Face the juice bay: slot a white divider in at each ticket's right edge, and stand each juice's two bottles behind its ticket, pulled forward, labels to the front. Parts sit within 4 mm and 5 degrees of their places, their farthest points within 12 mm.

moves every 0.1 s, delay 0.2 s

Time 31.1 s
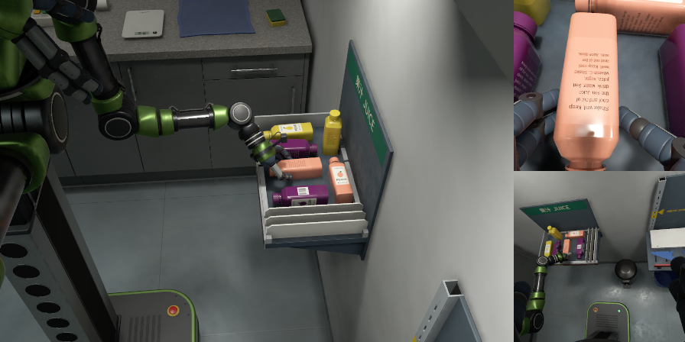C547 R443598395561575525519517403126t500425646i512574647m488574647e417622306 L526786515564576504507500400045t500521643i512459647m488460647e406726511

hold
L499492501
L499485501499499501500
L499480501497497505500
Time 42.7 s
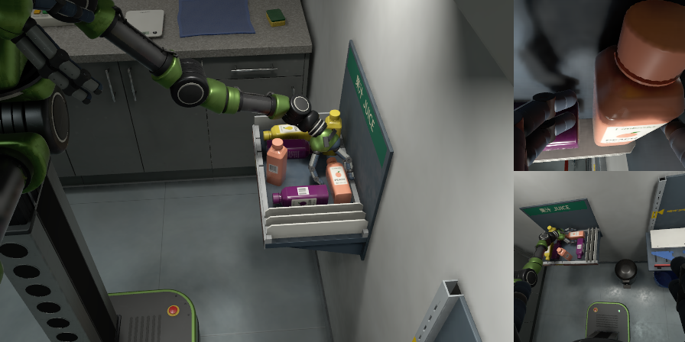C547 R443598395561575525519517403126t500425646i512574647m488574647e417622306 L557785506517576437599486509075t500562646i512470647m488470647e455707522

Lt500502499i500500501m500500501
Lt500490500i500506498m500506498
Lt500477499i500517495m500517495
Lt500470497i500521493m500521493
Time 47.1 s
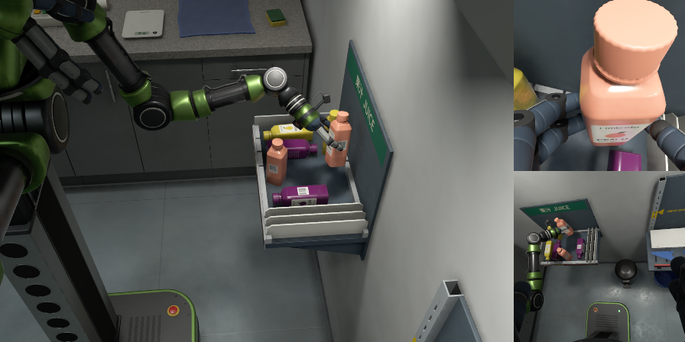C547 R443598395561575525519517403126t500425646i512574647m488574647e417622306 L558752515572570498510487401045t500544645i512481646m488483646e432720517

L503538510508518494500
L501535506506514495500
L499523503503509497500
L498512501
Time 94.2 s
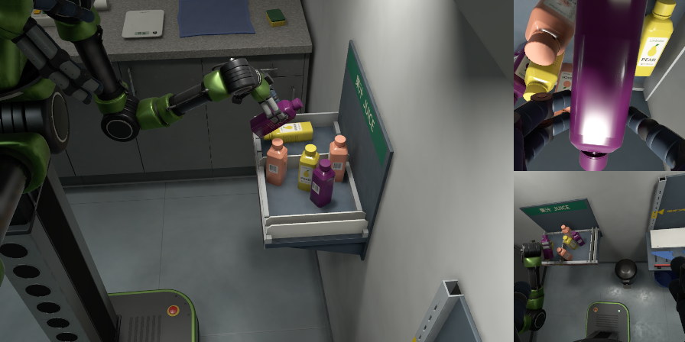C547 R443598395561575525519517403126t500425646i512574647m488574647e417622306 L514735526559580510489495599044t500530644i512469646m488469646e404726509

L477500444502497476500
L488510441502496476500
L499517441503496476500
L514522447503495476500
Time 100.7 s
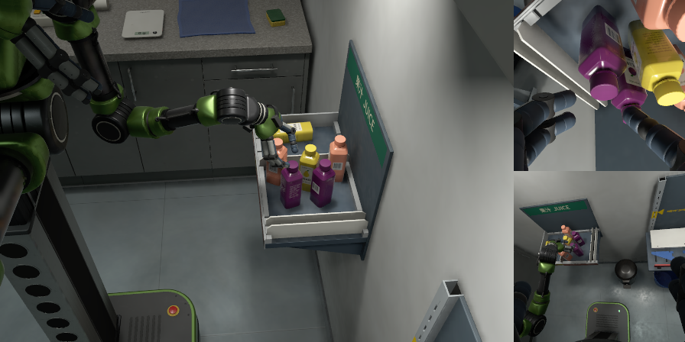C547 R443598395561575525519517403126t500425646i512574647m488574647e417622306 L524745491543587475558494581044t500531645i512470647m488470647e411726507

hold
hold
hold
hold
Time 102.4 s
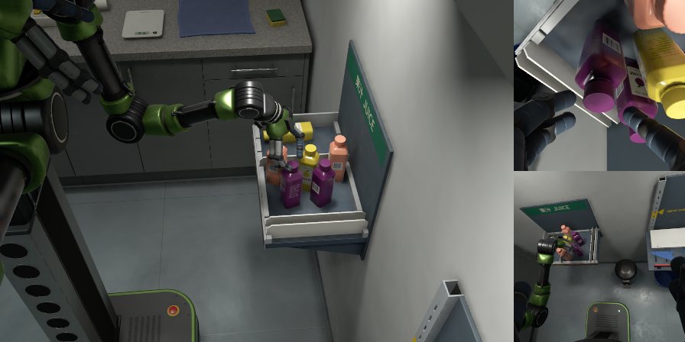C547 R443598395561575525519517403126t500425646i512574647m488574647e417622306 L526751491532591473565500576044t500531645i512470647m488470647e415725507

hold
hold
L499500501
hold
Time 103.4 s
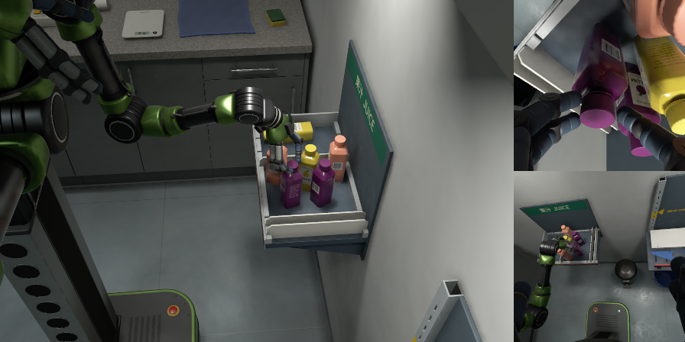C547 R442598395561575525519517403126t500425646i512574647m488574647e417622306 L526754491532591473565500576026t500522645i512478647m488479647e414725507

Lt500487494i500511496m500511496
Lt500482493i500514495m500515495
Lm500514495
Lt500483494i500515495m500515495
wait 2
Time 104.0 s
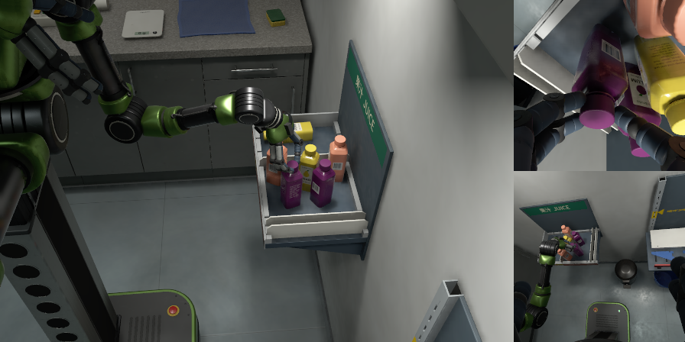C547 R443598395561575525519517403126t500425646i512574647m488574647e417622306 L526754491532591473565500576023t500520644i512480646m488480646e414725507

hold
hold
L498499501
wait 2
L498491501
L499481501
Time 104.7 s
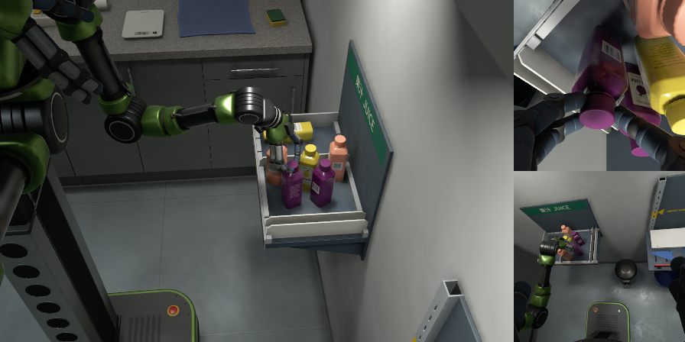C547 R443598395561575525519517403126t500425646i512574647m488574647e417622306 L526754491532591473565500576023t500520644i512480646m488480646e414725507

L499464501499496500500
L499451501498492500500
L498438500497487500500
L498431500496484501500
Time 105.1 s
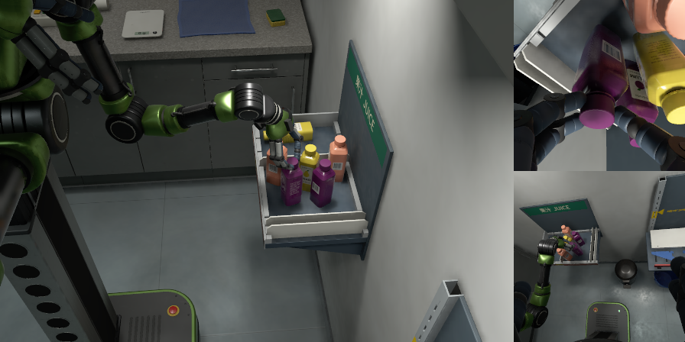C547 R443598395561575525519517403126t500425646i512574647m488574647e417622306 L525747491532591473564500577023t500520644i512480646m488480646e416725506

L499430503495481501500
L502432508495479502500
L508439519495478502500
L514446531496478503500
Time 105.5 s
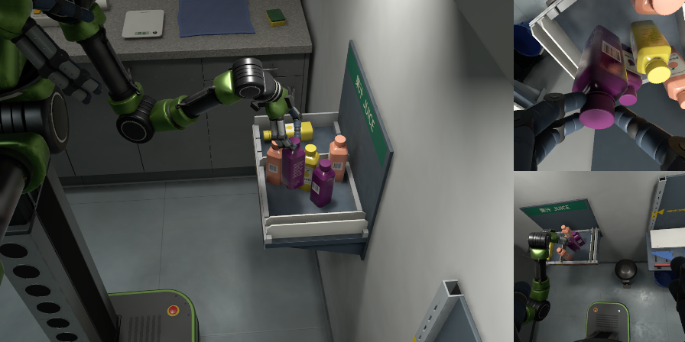C547 R443598395561575525519517403126t500425646i512574647m488574647e417622306 L526725492536590476548504587023t500520644i512480646m488480646e428722503

L520458545497480503500
L525468555498483502500
L527479562499484502500
L527488564500484501500
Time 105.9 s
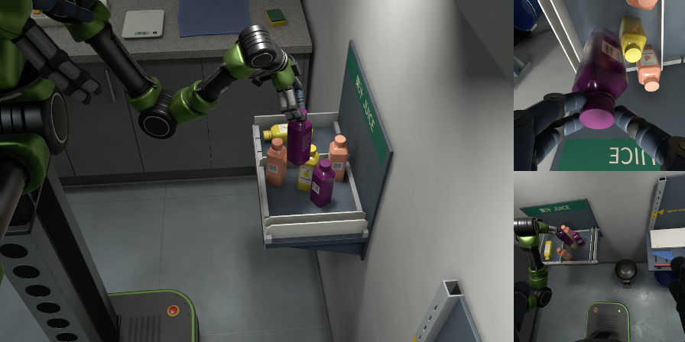C547 R443598395561575525519517403126t500425646i512574647m488574647e417622306 L531709502539590481526509596023t500520644i512480646m488480646e444715504

L527496565501483501500
L526501565502482501500
L526506565502481501500
L526511564502480501500
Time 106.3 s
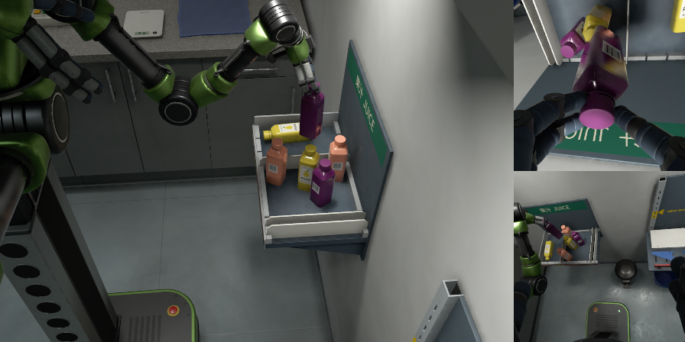C547 R443598395561575525519517403126t500425646i512574647m488574647e416622306 L541706523540591488507510599023t500520644i512480646m488480646e453709511

L525517563502480501500
L524521562503479501500
L523528560503478501500
L521534556503477501500
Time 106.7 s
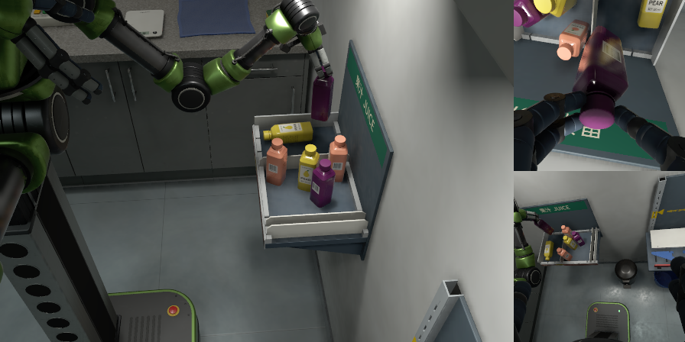C547 R443598395561575525519517403126t500425646i512574647m488574647e416622306 L551711547539592500482507598023t500520644i512480646m488480646e459704518

L518543548503477501500
L514549539503479500500
L509550526503483500500
L504544514502488500500
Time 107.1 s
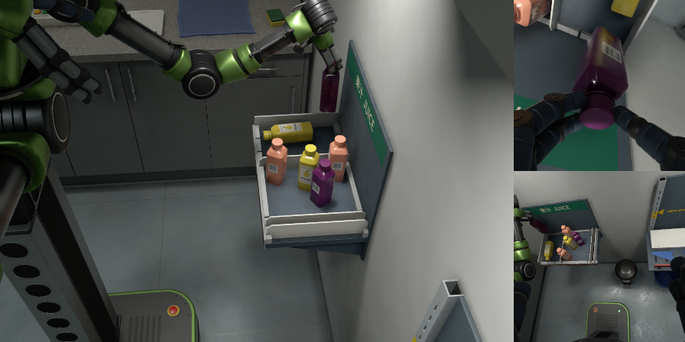C547 R443598395561575525519517403126t500425646i512574647m488574647e416622306 L557722562536592512460504591023t500520644i512480646m488480646e465698523

L501528505502493499500
L499513501
hold
hold
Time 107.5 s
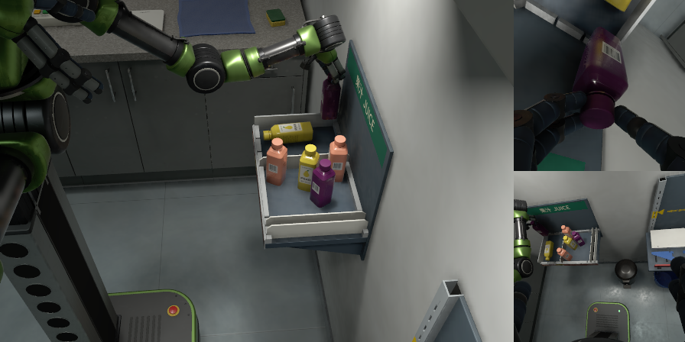C547 R443598395561575525519517403126t500425646i512574647m488574647e416622306 L560736568534592519448502585023t500520644i512480646m488480646e466697524

hold
L499499501
hold
hold
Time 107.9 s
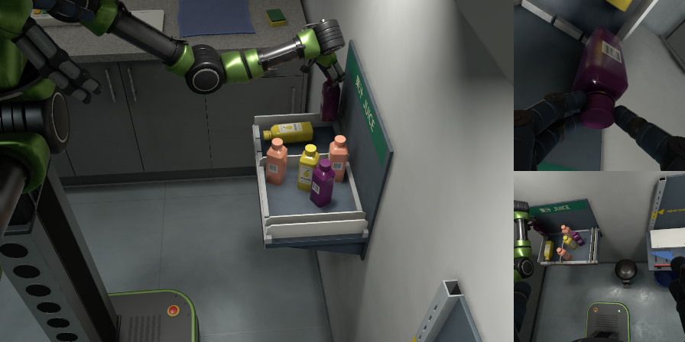C547 R443598395561575525519517403126t500425646i512574647m488574647e416622306 L559736568535592519447502585023t500520644i512480646m488480646e465697524

L499510500499500502500
L499521500498500503500
L499532500
L499535501
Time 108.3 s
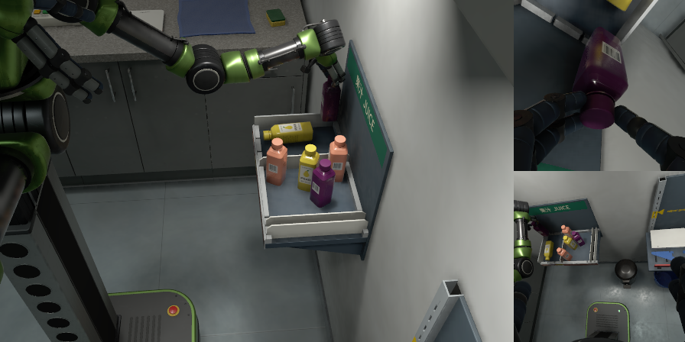C547 R443598395561575525519517403126t500425646i512574647m488574647e416622306 L560738568534592519447502585023t500520644i512480646m488480646e466696524

L498531501
L498523500
L498515500
L498510500
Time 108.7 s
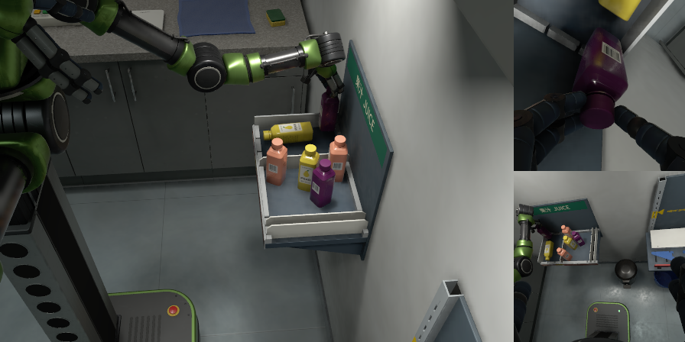C547 R443598395561575525519517403126t500425646i512574647m488574647e416622306 L560750568532593518447502585023t500520644i512480646m488480646e466696524

L498505500
hold
hold
Lt500484494m500516494
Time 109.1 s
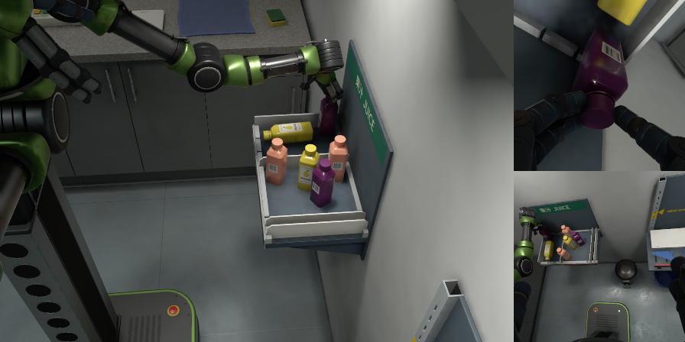C547 R443598395561575525519517403126t500425646i512574647m488574647e416622306 L560753568532593518447502585023t500520644i512480646m488480646e466696524

hold
hold
Lt500512500i500492500m500492500
Lt500511500
Lt500511499i500493499m500492499
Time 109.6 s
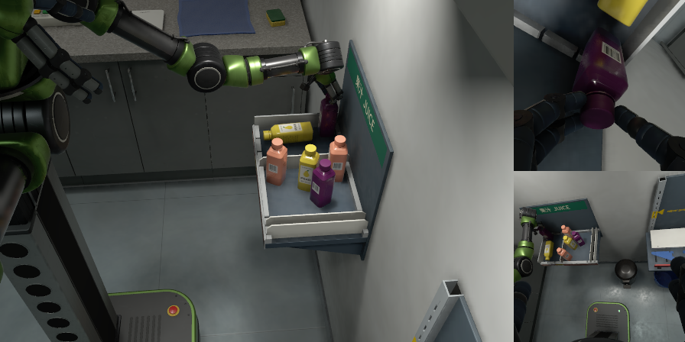C547 R443598395561575525519517403126t500425646i512574647m488574647e416622306 L560753567532593518447502585025t500521644i512480646m488480646e466696524

L498500501t500506500i500492500m500492500
Lt500501500i500495500m500496500
L499501501t500499501i500498501m500498501
Lm500500501
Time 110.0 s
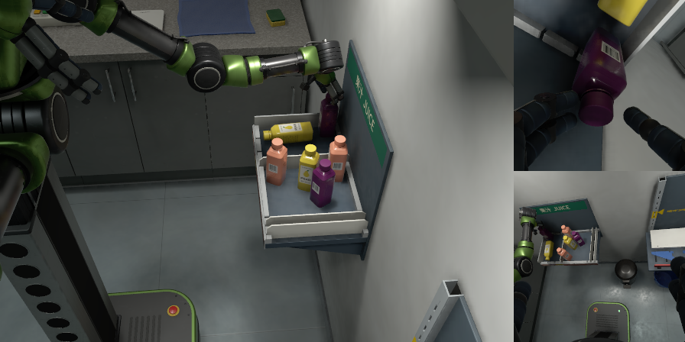C547 R442598395561575525519517403126t500425646i512574647m488574647e416622306 L560753567532593518447502585045t500532644i512470646m488470646e466696524

Lt500499501
Lm500501500
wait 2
L498486501500501501500t500509500i500491500m500492500
L496474500499503502500t500512500i500488500m500488500
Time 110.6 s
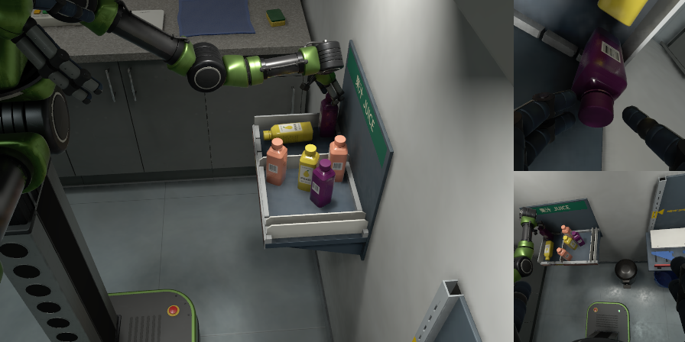C547 R443598395561575525519517403126t500425646i512574647m488574647e416622306 L560753567532593518447502585043t500530645i512470647m488470647e467696524

L487472496498507507500
L474483490496512511500m500494500
L458499484495514513500
L447512481495515512500
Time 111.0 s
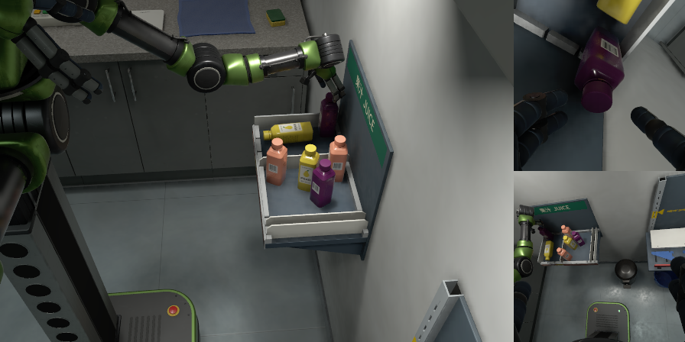C547 R443598395561575525519517403126t500425646i512574647m488574647e416622306 L556746566527595514453500588065t500542645i512460647m488460647e465698524

L441525483498514509500
L441534486502515505500
L443542489506515502500
L448546491509516499500
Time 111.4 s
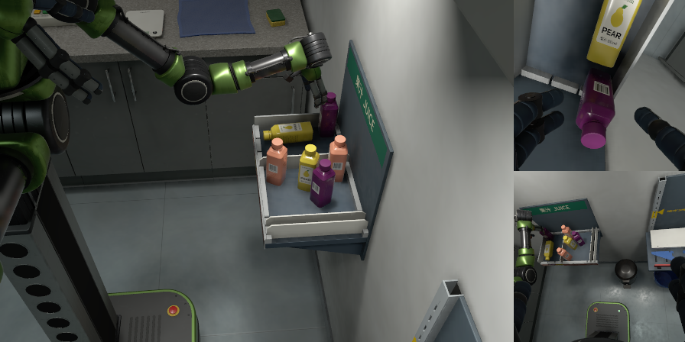C547 R443598395561575525519517403126t500425646i512574647m488574647e416622306 L541751560519598507467499594066t500542645i512459646m488459647e450710521

L458548494510514497500
L470545496509512496500
L483531498507507497500
hold
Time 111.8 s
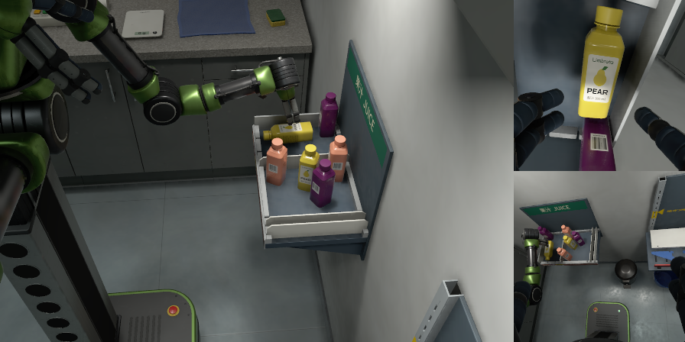C547 R442598395561575525519517403126t500425646i512574647m488574647e417622306 L525766558521597514483490598066t500542645i512459646m488459647e430721515

hold
L499501501
hold
L499500501
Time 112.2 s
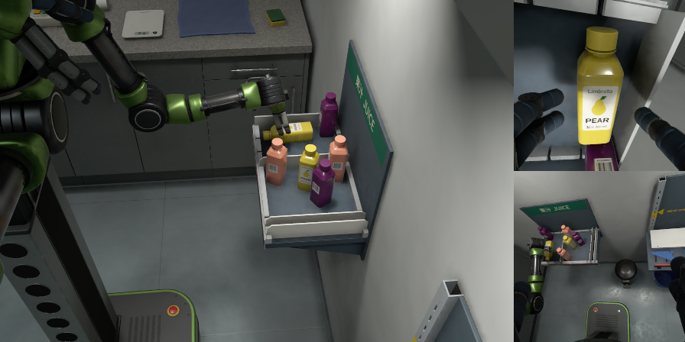C547 R443598395561575525519517403126t500425646i512574647m488574647e417622306 L522772557524596517487486598066t500542645i512459646m488459647e426722514

L499505501
L499516502499500500500
L499525502
L500529502
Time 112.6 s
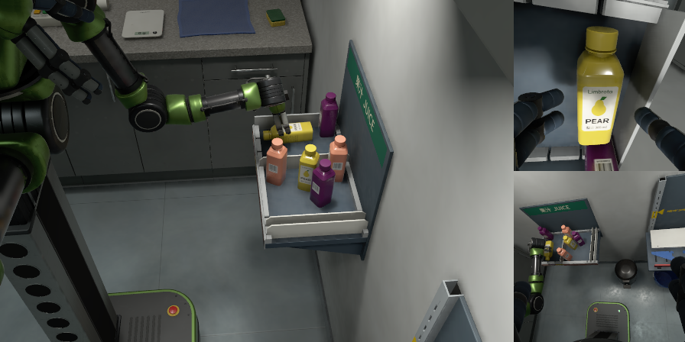C547 R442598395561575525519517403126t500425646i512574647m488574647e417622306 L522773557524596517487486598066t500542645i512459646m488459647e426722514

L500526502
L499520501
L498513501
hold
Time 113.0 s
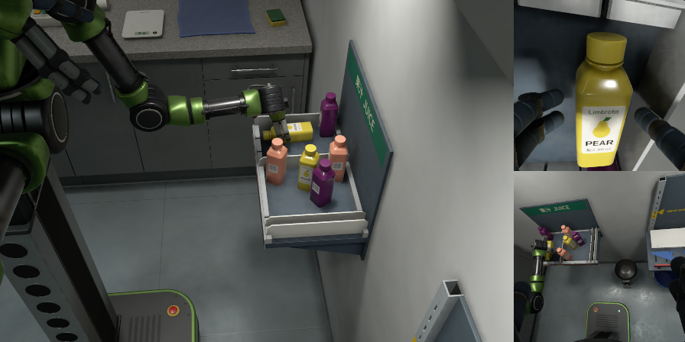C547 R443598395561575525519517403126t500425646i512574647m488574647e417622306 L523782558524596516488486598066t500542645i512459646m488459647e427722515

hold
hold
hold
hold
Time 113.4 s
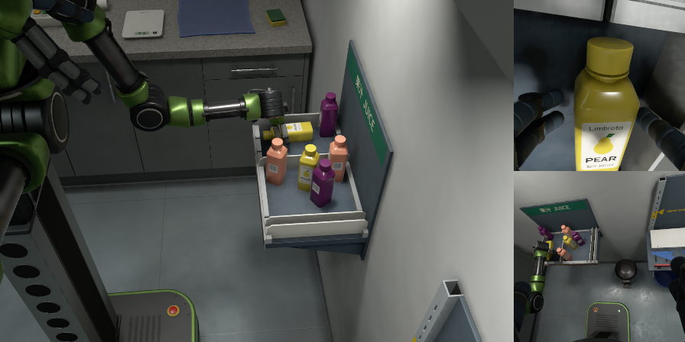C547 R442598395561575525519517403126t500425646i512574647m488574647e417622306 L522784558524596516487486598066t500542645i512459646m488459647e427722515

hold
Lt500491500i500508500m500508500
Lt500488500i500512500m500512500
Lt500488500i500512500m500512500
Lt500501500i500511500m500511500
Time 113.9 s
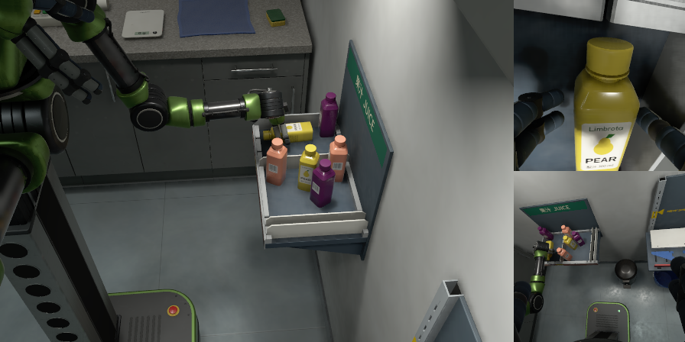C547 R443598395561575525519517403126t500425646i512574647m488574647e417622306 L522784558524596516487486598059t500538645i512462647m488462647e427722515

Lt500494499i500504499m500503499
Lt500483495i500510497m500510497
Lt500471490i500516495m500515495
Li500518495m500517495
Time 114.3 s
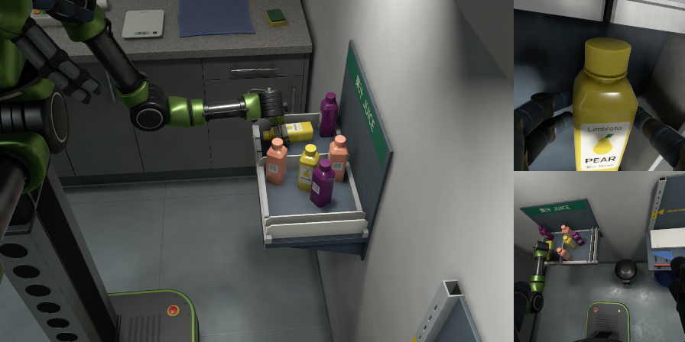C547 R442598395561575525519517403126t500425646i512574647m488574647e417622306 L522784557524596516487486598049t500536646i512469647m488470647e427722515

Lt500473491i500522494m500521494
Lt500475493i500523494m500522494
hold
hold
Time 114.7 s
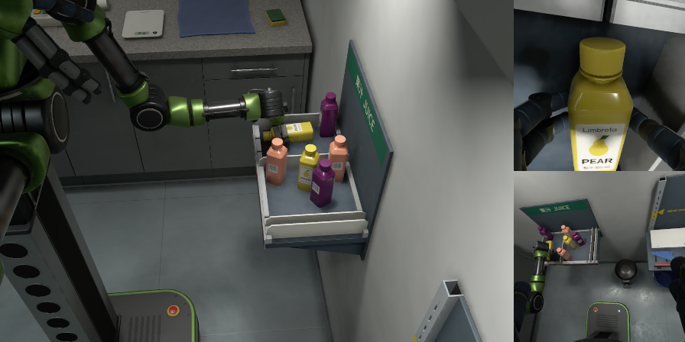C547 R443598395561575525519517403126t500425646i512574647m488574647e417622306 L522785558524596516487486598045t500530644i512468646m488469646e427722515

L499492501
L499485500499499499500
L496479499496495498500
L492478496492490496500
